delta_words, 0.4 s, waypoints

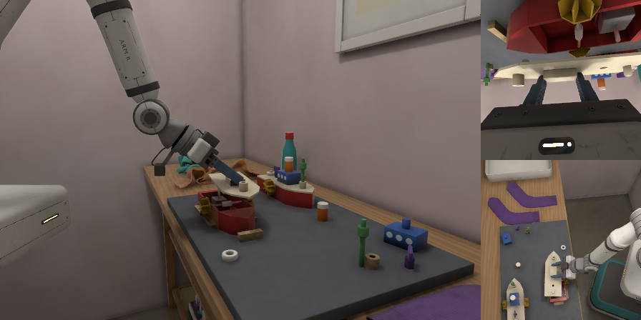R -18 157 695, 75 63 20, -26 1 97, 51. Camera 290, 0 17 99, 100 2 0

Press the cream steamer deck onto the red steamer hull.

R left 16 down 22 away 14 ccw 7 close 10
